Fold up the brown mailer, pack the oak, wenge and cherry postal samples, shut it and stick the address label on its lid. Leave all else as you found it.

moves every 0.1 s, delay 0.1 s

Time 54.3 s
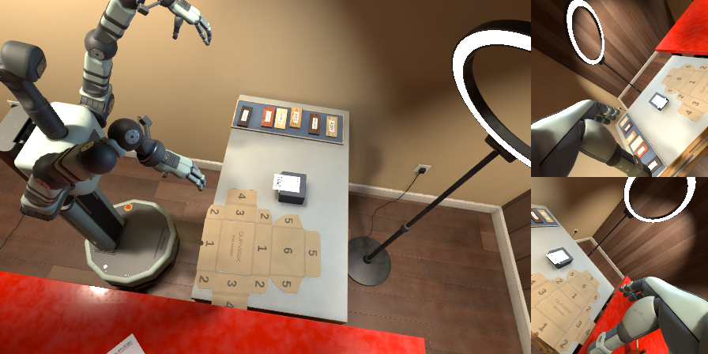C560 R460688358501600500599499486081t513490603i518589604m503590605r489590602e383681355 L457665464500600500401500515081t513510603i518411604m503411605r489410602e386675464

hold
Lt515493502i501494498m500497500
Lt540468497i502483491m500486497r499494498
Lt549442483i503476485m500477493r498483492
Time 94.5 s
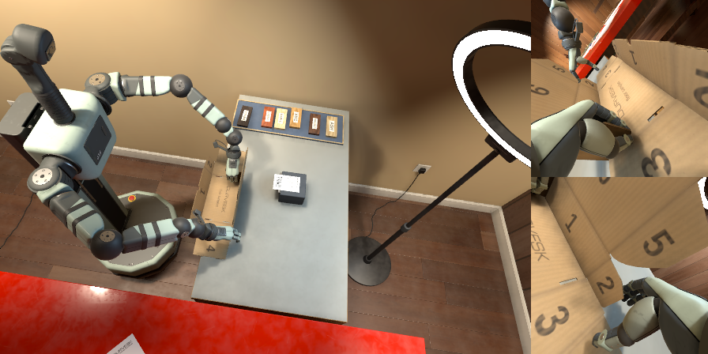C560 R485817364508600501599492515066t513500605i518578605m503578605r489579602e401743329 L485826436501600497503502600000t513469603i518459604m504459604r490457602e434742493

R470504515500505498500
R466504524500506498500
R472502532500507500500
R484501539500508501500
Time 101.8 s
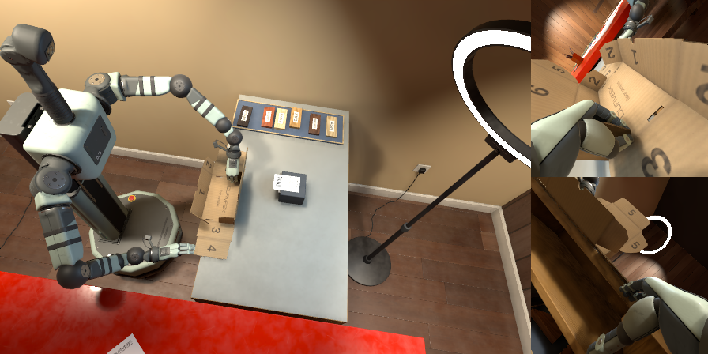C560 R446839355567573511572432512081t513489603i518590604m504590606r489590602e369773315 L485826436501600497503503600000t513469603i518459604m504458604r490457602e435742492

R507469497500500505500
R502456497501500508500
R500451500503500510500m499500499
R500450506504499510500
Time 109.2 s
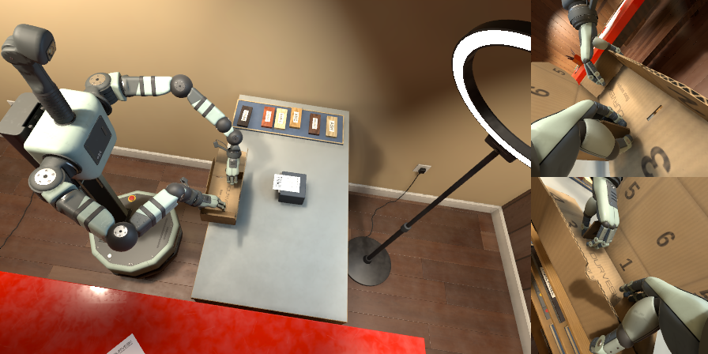C560 R467818397501600500599499515081t513494603i518589604m504590605r489590602e407751338 L485826436501600496503504600015t513470603i518444604m503440604r490444602e434743493

R500503496500498500500
R497503493499492499500t499501501r499499500 Lm500497501
R495504489499486498500
R494504488500483497500
R494504488500483497500
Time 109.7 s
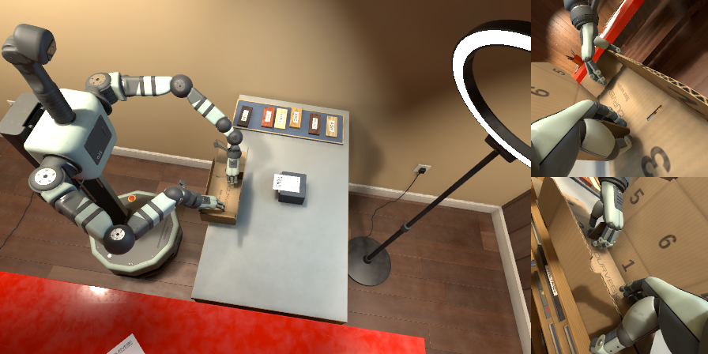C560 R466819395502600499597498525081t513494603i518589604m504590605r489591602e405751335 L485826436501600496503504600015t513470603i518444604m503440604r490444602e434743493

R495503489499483496500
R496503490498484495500
R496503490498485494500t500496499r499495502
R498503489498483494500t500495499e485505486
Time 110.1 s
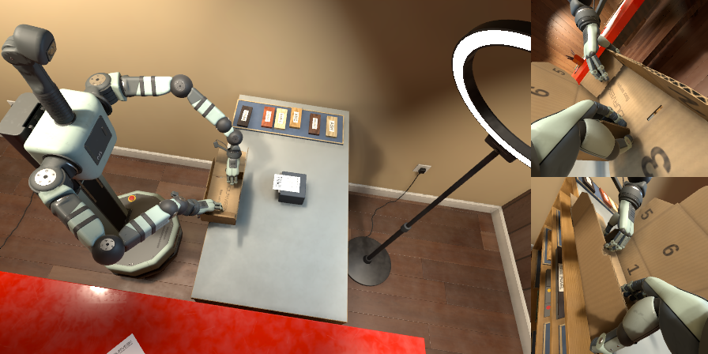C560 R464820391510599499586492550081t512495604i518589604m504590605r489592601e397751326 L485826436501600496503504600015t513470603i518444604m504440604r490444602e434743493

R501503486496478492500
R505503484494475490500t500505501i500498501m500497500r500497501
R508501484493475490500i500495501m500494500
R509499485493476491500t500505501m500494500r500498500
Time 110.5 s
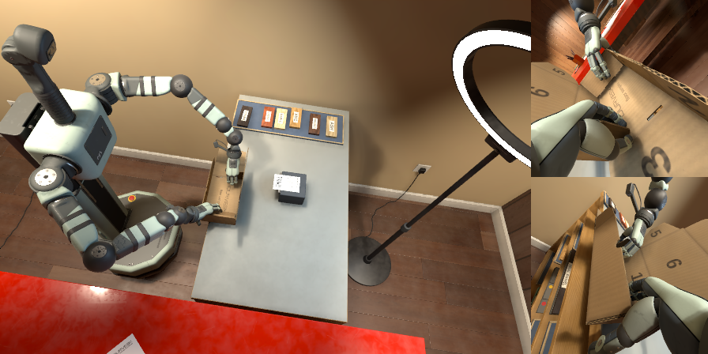C560 R466820386523597497564487576081t512494604i518588605m504588605r490592602e393751322 L485826436501600496503504600015t513470603i518444604m504440604r490444602e434743493

R510499487492477491500i500496500m499499500
R510498489492479491500t500504501i500502500m499498501r500499500
R510498493492480493500t500509501i499500500m500497501r500498501
R509498496492482493500t500509501e508497506
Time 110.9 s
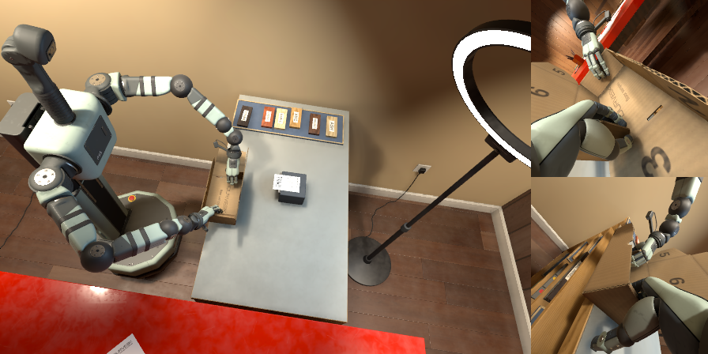C560 R469819381535594496538489592075t512497604i518584606m503586605r489590602e394749322 L485826436501600496503504600015t513470603i518444604m504440604r490444602e434743493

R508498499492485493500m500497500r500499500
R507499501493488494500t500504500i500497501m500497500
R506500503496494495500i500496501
R504502504499498495500t500502500i500495501m500497500
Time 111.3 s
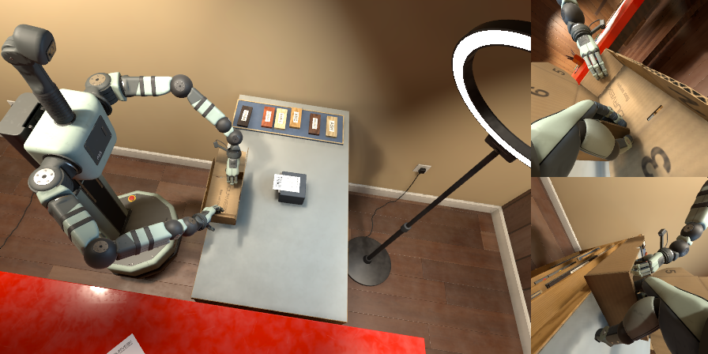C560 R473818381545589495514498599065t512507605i518585606m504583605r489588602e397747325 L485826436501600496503504600015t513470603i518444604m504440604r490444602e434743493

R502503503500500496500t500503500i499495501m500497500r500499500
R502503502499500497500i499495500m500497500
R502502502499501497500t500503499
R502502503499501496500i500496500m500498500r500499500
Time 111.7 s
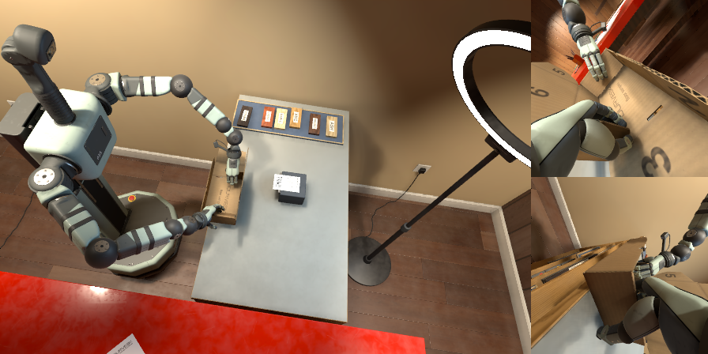C560 R474818382550586495513498599059t512509605i517581606m504580605r490587602e396748325 L485826436501600496503504600015t513470603i518444604m504440604r490444602e434743493

R502502502500500496500t500503499i500495500m500497500
R502502502500500497500t500504500i500494500m500496500
R502502502499500497500i500494500m500496500r500499500
R502502503499500497500t500504500i500494500m500496500
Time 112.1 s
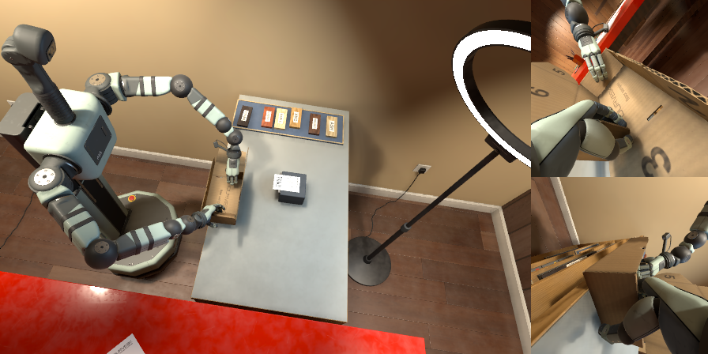C560 R474819383554584494514498599052t513513604i517578606m504577605r490587602e396749324 L485826436501600496503504600015t513470603i518444604m504440604r490444602e434743493

R502501502t500503500i500494500m500496500
R502501502t500503499i500495500m500496500r500499500
R502501502t500504499i500494500
R502502502m500497500
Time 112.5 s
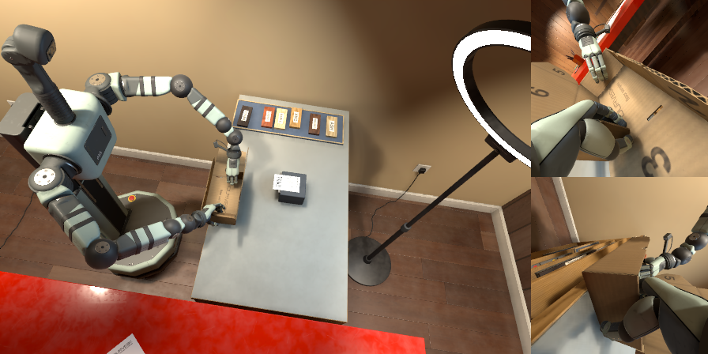C560 R475819384557582494513498599044t513517604i518574605m504572605r490586602e396750324 L485826436501600496503504600015t513470603i518444604m504440604r490444602e434743493

Rt500503500i500495500m500497500r500499500
R501502501t500503500i500495500
Ri500495500m499497500r500499500
Rt500502500i500495500r500499500
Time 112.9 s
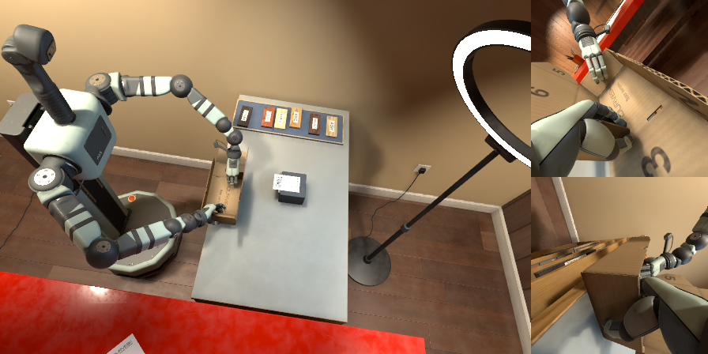C560 R475819385557582494514498599036t513521604i518570605m504568605r490584602e396750325 L485826436501600496503504600015t513470603i518444604m504440604r490444602e434743493

Rt500502500i500495500m500497500
R501501499t500503500i500495500r500499500
R501501498r500499500
Rt501503499i500495499m500497499r500499500
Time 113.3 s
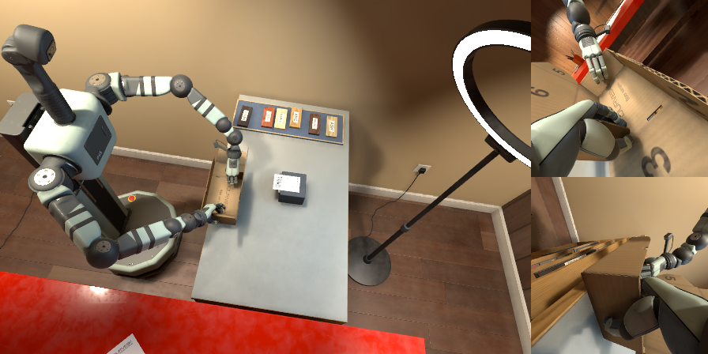C560 R475819385557582494513498599031t513524604i518568605m504566605r490583602e396750325 L485826436501600496503504600015t513470603i518444604m504440604r490444602e434743493

Rt501504499i500494499m500497499r500498500
R501500499t501505499i500493500m500497500
Rt500505499i499493500m500497500r500498500
Rt500506498i499493499m500496499r500498500
